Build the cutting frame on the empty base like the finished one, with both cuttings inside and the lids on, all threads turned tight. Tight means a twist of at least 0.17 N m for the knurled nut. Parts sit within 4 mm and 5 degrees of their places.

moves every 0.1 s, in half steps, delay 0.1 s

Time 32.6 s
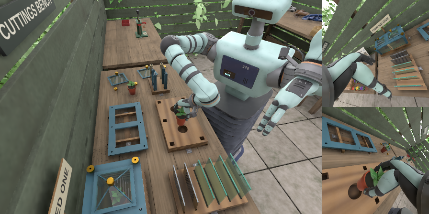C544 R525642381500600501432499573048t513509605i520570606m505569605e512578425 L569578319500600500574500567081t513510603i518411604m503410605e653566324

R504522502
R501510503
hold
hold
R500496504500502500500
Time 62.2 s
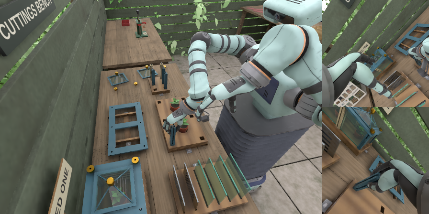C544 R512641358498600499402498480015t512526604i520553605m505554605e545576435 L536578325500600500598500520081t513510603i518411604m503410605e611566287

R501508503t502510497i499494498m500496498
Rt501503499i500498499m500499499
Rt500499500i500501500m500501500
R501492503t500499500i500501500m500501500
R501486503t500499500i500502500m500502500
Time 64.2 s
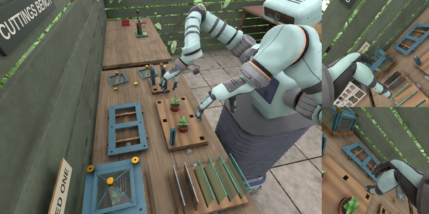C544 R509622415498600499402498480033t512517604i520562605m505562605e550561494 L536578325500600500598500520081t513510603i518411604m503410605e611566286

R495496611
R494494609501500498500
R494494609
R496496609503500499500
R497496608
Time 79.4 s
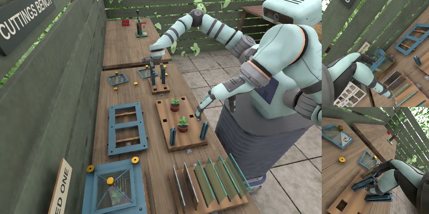C544 R486641480500600500479500598030t513519604i520562605m505561605e548568497 L536578325500600500598500520081t513510603i518411604m503410605e611566287

R502522501t500503500i500498500m500498500
R504510500t500499500
Rt500502500i500499500m500499500
Rt500507499i500497500m500497499
Rt500502500i500496500m500497500
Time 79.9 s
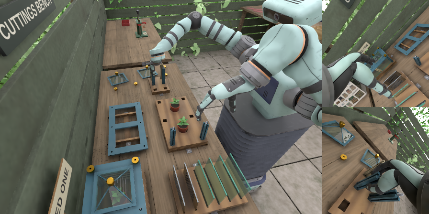C544 R486644480500600500479500598023t513523604i520559605m505558605e547569497 L536578325500600500598500520081t513510603i518411604m503410605e611566286

Rt500503500i500496500m500496500
Ri500496500m500497501
Ri500496500m500496500
R502498501t500497500i500496500m500501500
Rt500503499i500499499m500499499
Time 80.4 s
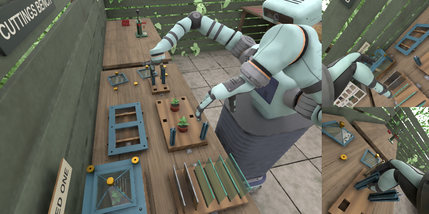C544 R486644480500600500479500598018t513523604i520553605m505554605e547569497 L536578325500600500598500520081t513510603i518411604m503410605e611566287

Rt501509498i500498499m500497499
Rt501515496i499497499m500494498
Rt501512497i499496499
Ri499494499m500494498
hold
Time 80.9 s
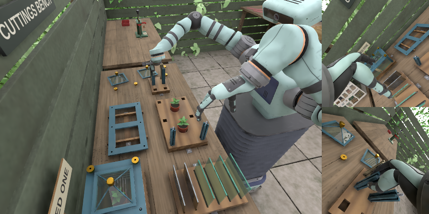C544 R486644480500600500479500598015t513526604i520554605m506554605e547570497 L536578325500600500598500520081t513510603i518411604m503410605e611566287

hold
Rm499494498
R502494501
R502474501
R503452499
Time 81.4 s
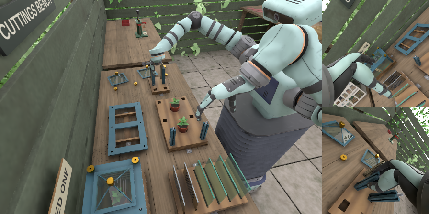C544 R486642480500600500479500598015t513526604i520554605m505554605e548568497 L536578325500600500598500520081t513510603i518411604m503410605e611566287

R507442490
R509440474
R514452443
R520468415e484490452
R521478400
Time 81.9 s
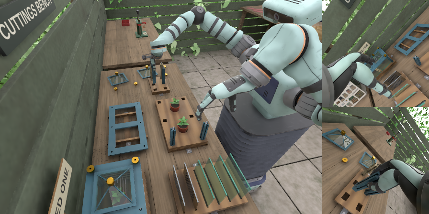C544 R488629468500600500479500598015t513526604i520554605m505554605e548562491 L536578325500600500598500520081t513510603i518411604m503410605e611566287

R522484398
R524484399
R525486402
R524490410
R519496421
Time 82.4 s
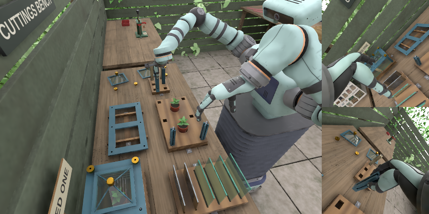C544 R494626440500600500479500598015t513526604i520554605m505554605e545560472 L536578325500600500598500520081t513510603i518411604m503410605e611566286

R514514443
R510528467
R506528487
R503520499
R501508503
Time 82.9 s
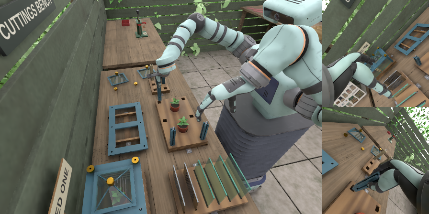C544 R496633431500600500479500598015t513526604i520554605m505554605e542564465 L536578325500600500598500520081t513510603i518411604m503410605e611566286

hold
hold
hold
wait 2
R502498505
hold
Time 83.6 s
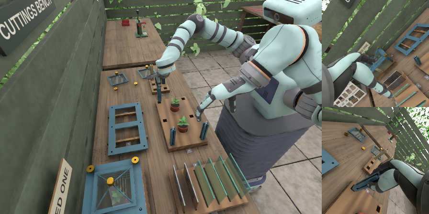C544 R496633431500600500479500598015t513526604i520554605m505554605e542564465 L536578325500600500598500520081t513510603i518411604m503410605e611566286

hold
hold
R504502502501498503500
R506508501502498505500
R506514501
R504518502
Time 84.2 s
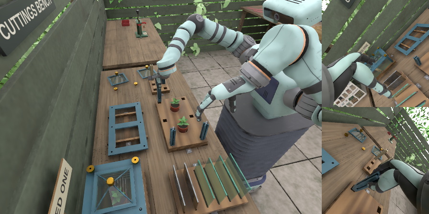C544 R496635431498600501478499598015t513526604i520554605m505554605e542565465 L536578325500600500598500520081t513510603i518411604m503410605e611566286

R501518503
R501514503t499511497i499494498
R502508501
hold
hold
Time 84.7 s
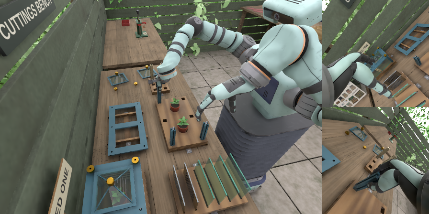C544 R496640431498600501478499598015t512526604i519553605m505554605e541568465 L536578325500600500598500520081t513510603i518411604m503410605e611566286

R503496503
R503498503
R501506503
R502514501
R502514501
R503512503t501509498i500496499m500495498
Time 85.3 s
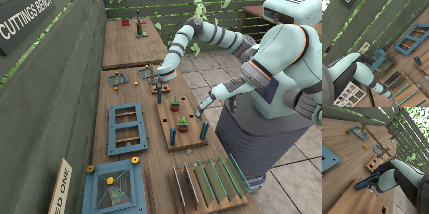C544 R496642431498600501478499598015t512526604i519553605m505553605e540569465 L536578325500600500598500520081t513510603i518411604m503410605e611566286

R503504503t500503499i500499499m500498499
R501496503t500499500i500501500m500501500
R502492501t500499500i500501500
R504488502t500498500i500502500m500502500
R503470503t500498500i500503500m500503500
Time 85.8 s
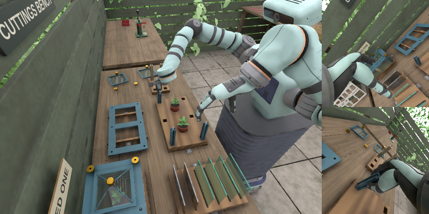C544 R496643431498600501478499598019t513524604i520555605m505555605e540569465 L536578325500600500598500520081t513510603i518411604m503410605e611566286

R501450503
R503432503t500494500i500506500m500506500
R504424511t500494500
R507434540i500504500m500504500e518466534
R509452574e518474564
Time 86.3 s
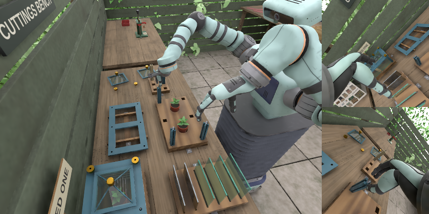C544 R497627433498600501478499598031t512518604i520561605m505561605e545559469 L536578325500600500598500520081t513510603i518411604m503410605e611566287

R512472592
R513486600499500497500
R513492600
R513492600501502498500
R513492595
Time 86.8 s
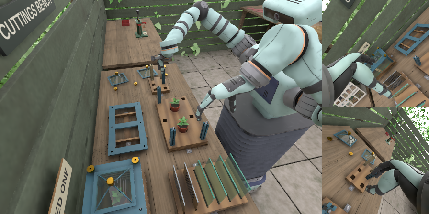C544 R500622461499600500478500598033t512517604i520562605m505562605e553555492 L536578325500600500598500520081t513510603i518411604m503410605e611566286

R512494592501502498500
R513498586
R511504575
R508518552
R506528531
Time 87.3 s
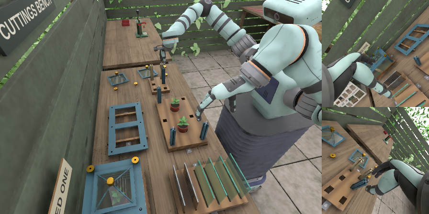C544 R503623482500600500479500598033t512517604i520562605m505562605e561557507 L536578325500600500598500520081t513510603i518411604m503410605e611566286

R503526514
R503518503
R503508499
hold
R502496501498500499500
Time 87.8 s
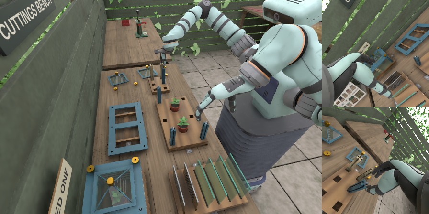C544 R503628484500600500479500598033t512517604i520562605m505562605e560559508 L536578325500600500598500520081t513510603i518411604m503410605e611566287

hold
hold
hold
hold
R503496499
R503496497
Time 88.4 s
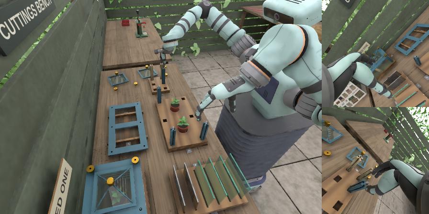C544 R503628484500600500479500598033t512517604i520562605m505562605e560559509 L536578325500600500598500520081t513510603i518411604m503410605e611566287

hold
hold
hold
R502510501502500501500
R500524500
R500534500
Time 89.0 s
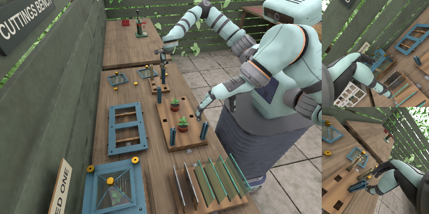C544 R503630484500600500479500598033t512517604i520562605m505562605e559560508 L536578325500600500598500520081t513510603i518411604m503410605e611566287

R502540501t500503500i500498500m500497500
R502540501t501503500i500499500m500499500
R502536501t501508499i500497500m500497499
R504530502t500501500i501500500m500499500
R504522500t500504500i500498500m500497500
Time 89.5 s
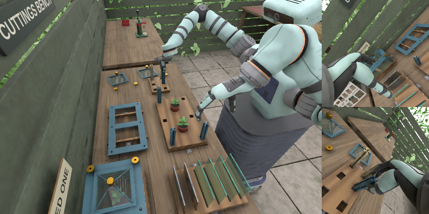C544 R503641484500600500479500598026t513521604i520560605m505560605e556565507 L536578325500600500598500520081t513510603i518411604m503410605e611566287

R503512499t500498500m500499500
Rt500503500i500498500m500499500
R502496501t500498500
Rt500501500i500498500m500498500
Rt500503500i500496500m500496500
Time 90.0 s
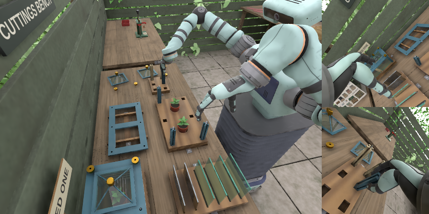C544 R503644484500600500479500598024t513522604i520558605m505558605e555566507 L536578325500600500598500520081t513510603i518411604m503410605e611566286

Ri500496500m500496500
Rt500503500i500496500m501496500
Rt500498500i500495500m501496500
Rt500503499i500499499m500499499
Rt501510498i499498499m499498499
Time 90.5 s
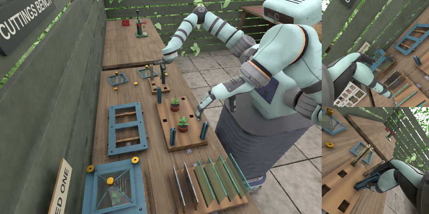C544 R503644484500600500479500598018t513523604i520553605m506553605e555566507 L536578325500600500598500520081t513510603i518411604m503410605e611566287

Rt501515496i499497499m499497498
Rt501513496m500496498
Ri499493498m500494498
Rt501510497i499492498
Rm500493498
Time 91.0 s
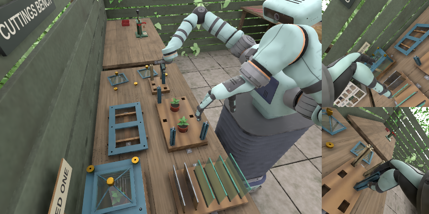C544 R503644484500600500479500598015t513527604i520554605m505554605e555566507 L536578325500600500598500520081t513510603i518411604m503410605e611566287

hold
R502494501
R502474501
R504452500
R512440488
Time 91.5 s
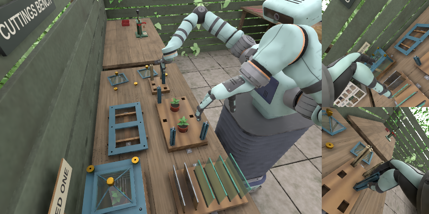C544 R503639484500600500479500598015t513526604i520553605m506553605e557563508 L536578325500600500598500520081t513510603i518411604m503410605e611566287

R521438472
R538452447
R553470423
R561482411
R562484407
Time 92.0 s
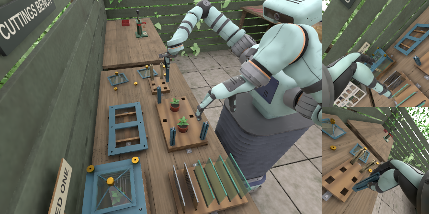C544 R512629470499600501479499598015t513526604i520553605m506553605e557556501 L536578325500600500598500520081t513510603i518411604m503410605e611566287

R563486410
R563488410
R561490415
R552496425
R539514445
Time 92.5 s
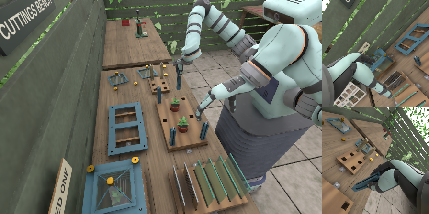C544 R528626446499600501479499598015t513526604i520553605m506553605e551553485 L536578325500600500598500520081t513510603i518411604m503410605e611566287

R526530465
R513530484
R506522496
R504510502
R503502503
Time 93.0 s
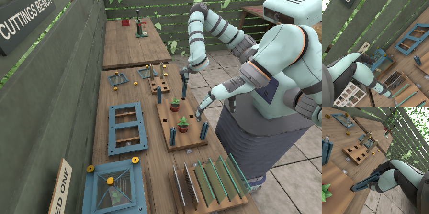C544 R533633439500600501479499598015t513526604i520553605m506553605e547557480 L536578325500600500598500520081t513510603i518411604m503410605e611566287

hold
hold
hold
hold
R501496503
hold
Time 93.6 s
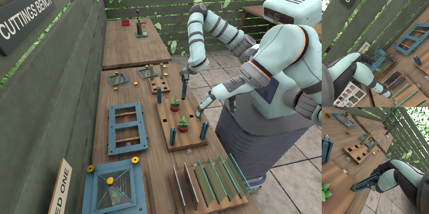C544 R533633439500600501479499598015t513526604i520553605m506553605e547557481 L536578325500600500598500520081t513510603i518411604m503410605e611566286

R501498503
hold
hold
hold
R503502499502496501500
R504508500504492502500
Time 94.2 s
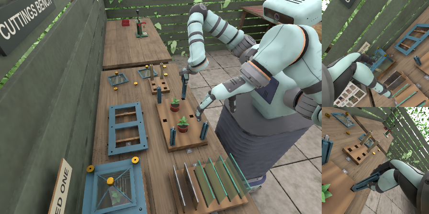C544 R533634439500600501478499598015t513526604i520553605m506553605e547557480 L536578325500600500598500520081t513510603i518411604m503410605e611566286

R504514500
R504518502
R501518503
R502516501
R502508501
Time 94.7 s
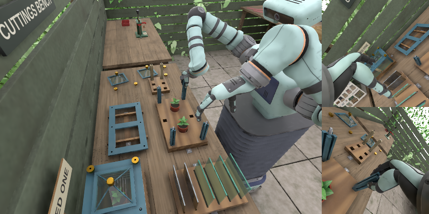C544 R533639439499600502476498597015t513526604i520553605m506553605e545560478 L536578325500600500598500520081t513510603i518411604m503410605e611566287

hold
hold
R504506502
R504516502
R501516503t500512497i500494498m499495498
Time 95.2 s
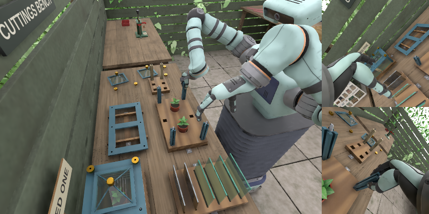C544 R533641439499600502476498597015t513526604i520553605m506553605e544562478 L536578325500600500598500520081t513510603i518411604m503410605e611566286

R501510503t500509498i500496499m499496499
Rt500503499i500499499m500499499
R502496501t501500500i499501500m501500500
R502492501t500499500i499501500m501501500
R502488501t500498500i500502500m500502500
